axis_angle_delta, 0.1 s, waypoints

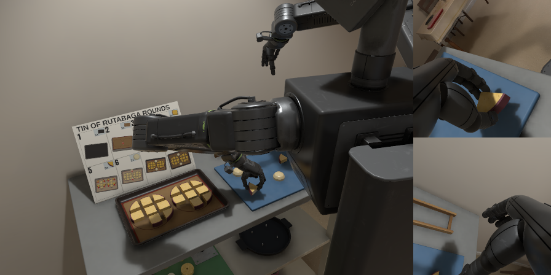R 568 21 430, 0 0 -100, 100 0 0, 81, tips 13 -10 103, 18 89 104, 3 90 105, -11 90 102, -24 88 86. L 375 123 65, 0 0 -100, 11 99 0, 25, tips 13 -21 104, 20 -59 105, 5 -58 105, -8 -34 49, -18 -33 44. Base. Camera -439 359 781, 85 -9 -51, -14 -99 -6

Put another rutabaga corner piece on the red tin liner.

right position: 0.0 0.0 0.0; rotation: -0.25 -0.96 0.15 0.1
left position: -0.2 4.9 1.2; rotation: 0.00 0.00 1.00 15.2; gripper: 1.1; thumb: 0.1 -1.0 -0.2; index: -0.1 0.6 -0.1; middle: 0.0 0.5 -0.2; ring: -0.1 -0.1 -0.1; little: 0.0 -0.1 -0.1
base: 0.0 0.0 0.0
